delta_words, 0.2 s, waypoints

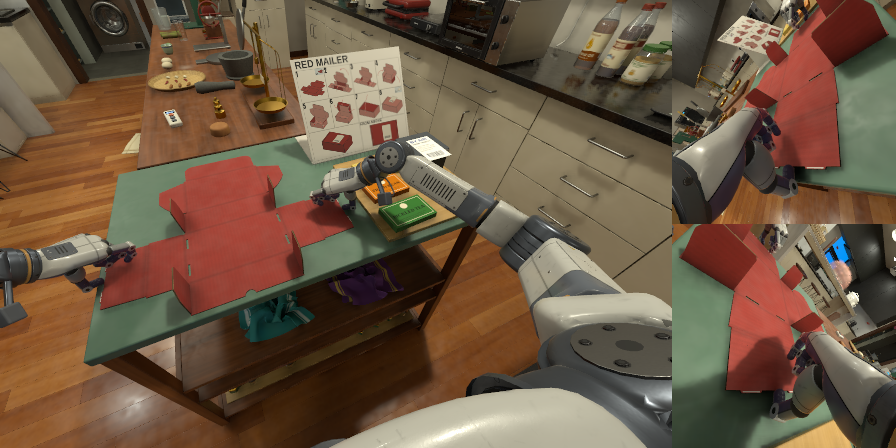R -11 500 540, -19 96 18, -98 -20 2, 32, tips 15 14 108, 16 78 107, 6 43 74, -10 40 66, -21 39 60. L -474 500 335, 0 96 27, -64 20 -74, 32, tips 14 -14 108, 16 -78 107, 6 -43 74, -10 -40 66, -21 -39 60. Base. Camera 1287, 0 72 69, 100 0 0

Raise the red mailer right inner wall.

R left 6 up 10 near 3 tipaway 0 close 1t503502499m500500500r500500500l500500500 L right 6 up 9 away 1 tipaway 0 close 2t502498499i500500500m500500500r500500499l500500500 B500500500
